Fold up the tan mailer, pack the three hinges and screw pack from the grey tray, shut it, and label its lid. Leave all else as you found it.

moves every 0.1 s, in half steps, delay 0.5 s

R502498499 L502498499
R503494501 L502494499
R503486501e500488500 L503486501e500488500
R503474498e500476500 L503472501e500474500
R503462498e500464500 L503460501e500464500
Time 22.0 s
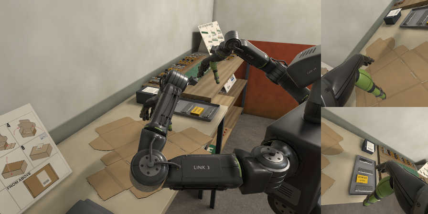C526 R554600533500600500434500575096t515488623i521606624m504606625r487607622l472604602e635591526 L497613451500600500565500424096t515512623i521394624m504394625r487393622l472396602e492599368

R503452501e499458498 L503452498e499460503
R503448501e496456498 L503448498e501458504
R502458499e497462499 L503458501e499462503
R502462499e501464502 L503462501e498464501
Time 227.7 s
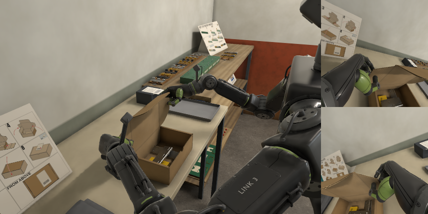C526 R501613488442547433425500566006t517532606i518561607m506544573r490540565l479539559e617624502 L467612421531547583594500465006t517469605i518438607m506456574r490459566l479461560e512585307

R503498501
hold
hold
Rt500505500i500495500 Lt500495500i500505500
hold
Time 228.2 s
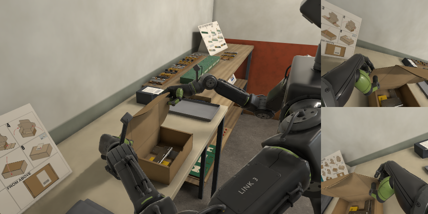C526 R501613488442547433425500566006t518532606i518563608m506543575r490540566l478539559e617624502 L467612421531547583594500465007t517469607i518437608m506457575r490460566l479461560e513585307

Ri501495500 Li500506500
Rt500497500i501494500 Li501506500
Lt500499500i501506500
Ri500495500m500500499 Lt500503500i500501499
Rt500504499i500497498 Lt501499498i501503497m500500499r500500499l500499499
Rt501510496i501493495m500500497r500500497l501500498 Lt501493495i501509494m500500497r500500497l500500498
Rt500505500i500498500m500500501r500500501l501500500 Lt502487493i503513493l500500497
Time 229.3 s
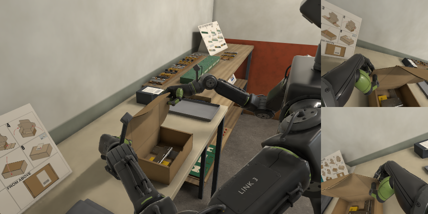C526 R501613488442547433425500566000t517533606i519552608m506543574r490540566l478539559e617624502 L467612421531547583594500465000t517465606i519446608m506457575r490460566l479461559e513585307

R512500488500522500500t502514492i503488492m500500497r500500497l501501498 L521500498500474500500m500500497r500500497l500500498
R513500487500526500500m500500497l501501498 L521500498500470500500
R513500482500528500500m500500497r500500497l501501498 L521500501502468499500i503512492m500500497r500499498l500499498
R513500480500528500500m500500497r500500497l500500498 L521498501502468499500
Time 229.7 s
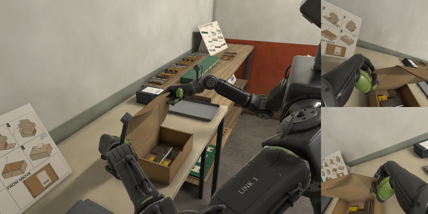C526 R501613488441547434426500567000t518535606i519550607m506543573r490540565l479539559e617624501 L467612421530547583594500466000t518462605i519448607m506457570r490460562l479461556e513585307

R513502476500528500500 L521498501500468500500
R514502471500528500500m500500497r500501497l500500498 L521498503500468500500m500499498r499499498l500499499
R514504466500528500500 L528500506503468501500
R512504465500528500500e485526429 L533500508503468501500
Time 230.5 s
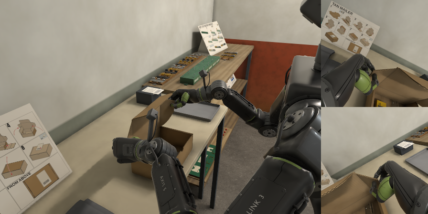C526 R506613484421547462456500590000t518536606i520550607m506544566r490541558l479540553e617637482 L472612419493548588600500507000t517462605i519448607m506456564r490459557l479459552e520600306

R501512453502514499500e484502486 L557506543500472500500
R507518456501510497500t499518489r500501499e494500496 L563512547500472500500
R514522466499504498500e510498511 L556516532500482500500
R521524474i502487495e524500513 L543520510
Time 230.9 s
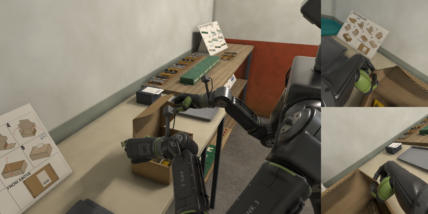C526 R508614477414547478474500597000t519534607i519551606m507545563r490542556l478541551e614641470 L477613420473547584595500531000t517462605i519448607m506455563r490457556l478458551e522611314

R523528480e535504507 L533524495500504500500t499482488i503514494
R522532482 L527526491
R520534486501494497500t497519487i502488497 L524528490500506500500t498481487i502512496
R520534490501492497500 L521528492
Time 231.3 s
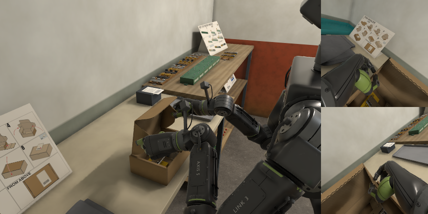C526 R508616470412547489488500599001t521532609i520551605m507545563r490542556l478541551e611641467 L487615426456547576587500550000t519466608i519446607m506455562r490457556l478458551e525624333

R520536495499492498500 L517530489499508498500
R518538500500490500500t497520486i501490499 L513530487499510498500
R517538503502490499500 L511530486499510498500t500481486i502511497e504486458
R515536504501492497500 L509528487498510501500
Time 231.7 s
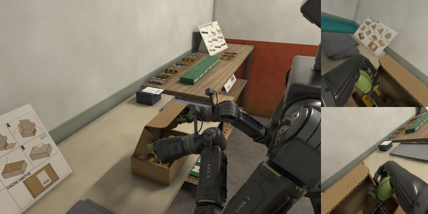C526 R512620467412546490489500599001t521532609i520551604m507545563r490543556l478541551e617642468 L492619425453547575585500553001t520467610i519447605m506455562r490457556l478458551e529627333

R509524500 L506518495
Ri501492501 L504506500499504498500
Lt501481485i501510498
R500506496
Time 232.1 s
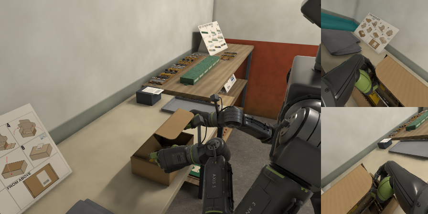C526 R517627467412546486484500599000t520532609i520549603m507545563r490543556l478541551e627642471 L495626422456546577587500550000t519466610i520448605m506455562r490457556l478458551e533627326

Rt500520485i501493501 Lt501485490i501507499
Lt499494497i499503500
Lt499501500i498500500
Rt499520484i500494502 L504498504t500503500i499497500
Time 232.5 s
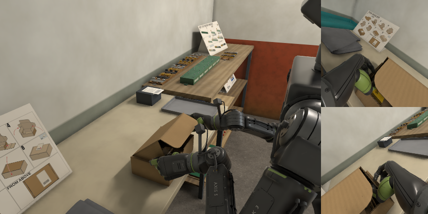C526 R519631467413546484482500598000t519532609i520549603m507545563r490543556l478541551e632641473 L496630420458546578588500547000t518466609i520448605m506455562r490457556l478458551e533625321

Lt500505500i499495500
Lt500507497i499489501m500501505r500502504l500502504
Rt498521483i498495502 Lt499503497i498488502m500502507r500501504l500501503
Lt499500497i498489502m500502508r500502507l501502506
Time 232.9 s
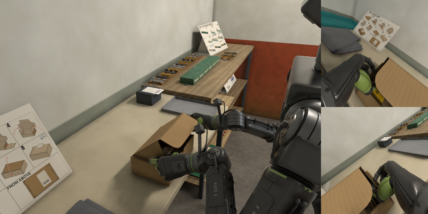C526 R519631467413546484482500598000t519532609i520548603m507545563r490543556l478541551e632641473 L496631420459547578588500547000t518467610i521448605m506455562r490457556l478458551e533625321

L501500497t500498499i499496502m500500506r500501504l500500503
L509498487i500501501m500499504r500500503l500500503
Ri500493501 L514494473t500499500i500503500m500499503r500500502l500500502
L504486458r500500502
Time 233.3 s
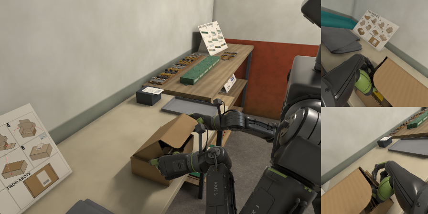C526 R519631468413546484482500598000t520532610i523549604m507545563r490543556l478541551e632641473 L497630420459547578589500546008t518472609i519442605m506455564r490458557l478459551e533625321

L489480447r500500502
L479476444t500498499i500501500r500500502l500500501e489446438
L475476450
L481482471l501501501
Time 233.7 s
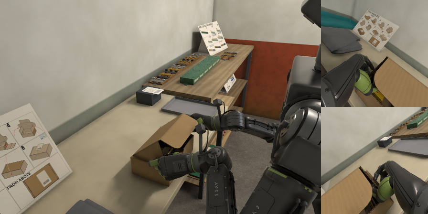C526 R519631467413546484482500598000t520533609i520550605m507545563r490543556l478541551e632641472 L497630419460547578589500546012t518472607i517433608m506457572r490459563l478460557e533625320

hold
L500498500
hold
hold
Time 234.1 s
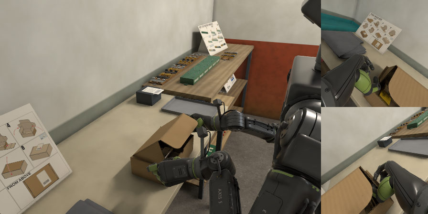C526 R519631467413546484482500598000t520533609i520550605m507545563r490543556l478541551e632641472 L496627409460547578589500546011t518471607i517435608m507456574r490459565l478460558e533617309

L493482508493514490500t499510501i499489500
L485464514485530478500t497516508i497479511
L483454515480538472500t498521515i497470517
L485450514479540470500t499529515i499472513
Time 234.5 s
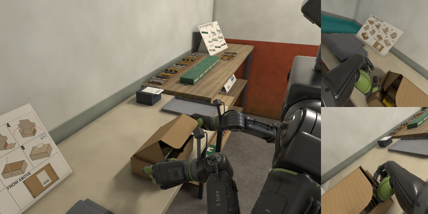C526 R519631467413546484482500598000t520533609i520550605m507545563r490543556l478541551e632641472 L494625405460547578589500546010t518471606i518435608m507456574r490459566l479461559e532612304

L486448516479542470500t501525508
L485448519478542469500i501492499
L484448521477544467500t500506499
L483446524479546466500t499503499
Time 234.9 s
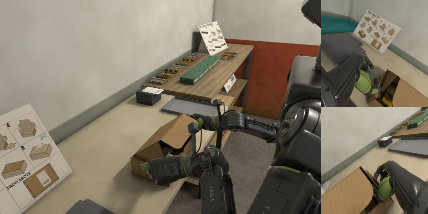C526 R519631467413547484482500598000t520534609i520550606m507545563r490543556l478541551e632641472 L493623406468552579592497540018t517476607i517429609m507456574r490459566l479461559e528606303

L483456533476546465500
L484472548473546464500
L482494567472544467500
L480518581470542470500
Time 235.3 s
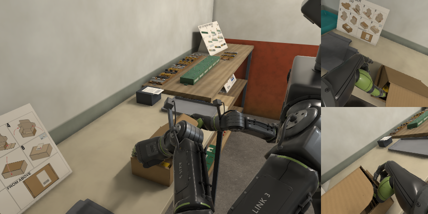C526 R519632467413547484482500598000t519534608i520550606m507545563r490543556l478541551e632641472 L490612409508569572597478509068t516509624i515396624m507456574r490459566l479461559e518591303

L480532586469536473500
L481532579472530476500
L483530569477526480500
L486530563479524484500
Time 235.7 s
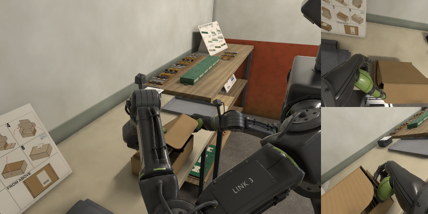C526 R519632467413547484482500598000t519534608i520549606m507545563r490543556l478541551e632641472 L488603415548573549587453484072t515512623i515394624m507456574r490459566l479461559e506587320

L493534557480522487500
L500540554484520490500
L509544545487516497500
L518544536492512502500
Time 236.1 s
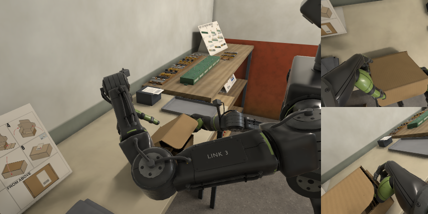C526 R519632467413547484481500598000t519534608i520549606m507545563r490543556l478541551e632641472 L484608430571568520570434474072t515512623i515394624m507456574r490459566l479461559e498583352

L520542523496508506500
L523536515501506511500
L520524508503504510500
hold
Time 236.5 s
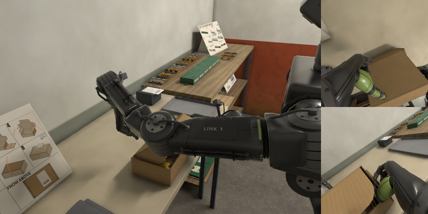C526 R519632467413547484481500598000t519534608i520549606m507545563r490543556l478541551e632641472 L482615444581558493555421474072t515512623i515394624m507456574r490459566l479461559e501577379

hold
L502498499
hold
hold
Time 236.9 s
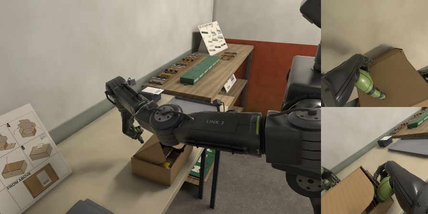C526 R519632467413547483481500598000t519534608i520549606m507545563r490543556l478541551e632641472 L486623450579560485555421472072t515512623i515394624m507456574r490459566l479461559e505579387

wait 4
Rt499511493i500496500
Rt500501499i500499500
Rt500498500i500502501
Rt500496499i500504501
R502498499500498500500t499493498i499512501m500499502r500499502l500499502
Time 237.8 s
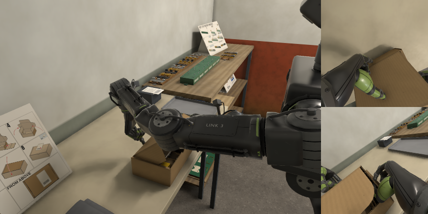C526 R519632467413547484481500598000t519534608i520549606m507545563r490543556l478541551e632641472 L487626450577562485557423471072t515512623i515394624m507456574r490459566l479461559e505581386

Rt498491499i498515501m500499506r500499504l500499503
Rt498498499i498511501
Rt499503499m500500506r500499506l501499505
R508496498i499501500m500500506e503498510
R521496501i499500500r500500503l501499504
R532492506500504500500t500501500r500500502l500500502
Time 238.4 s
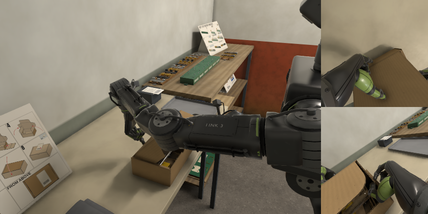C526 R519632467413547483481500598003t520530608i520552607m507545563r490543556l478541551e632641473 L487626451577562485557423471072t515512623i515394624m507456574r490459566l479461559e505581386

R540484509501512497500r500500502
R541476515503520496500l500500501 L504500496502500504500
R539466521502530495500m500500501r500499501 L507502492504498512500t500499500
R532452511511538490500 L510504488506496517500e482512446
